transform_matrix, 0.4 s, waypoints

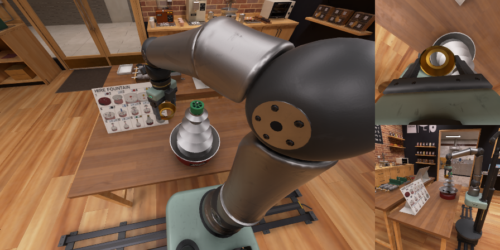R 400 166 343, 0 0 -100, 71 -70 0, 85. Base. Camera 8 138 710, 63 -10 -77, -16 -99 0
matrix: 0.705 0.710 0.001 0.400 0.710 -0.705 0.001 0.166 0.002 0.000 -1.000 0.343; gripper: 0.085
base: 0.000 0.000 0.000

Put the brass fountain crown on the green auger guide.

matrix: 0.705 0.709 -0.001 0.397 0.709 -0.705 0.000 0.113 -0.001 0.000 -1.000 0.421; gripper: 0.075
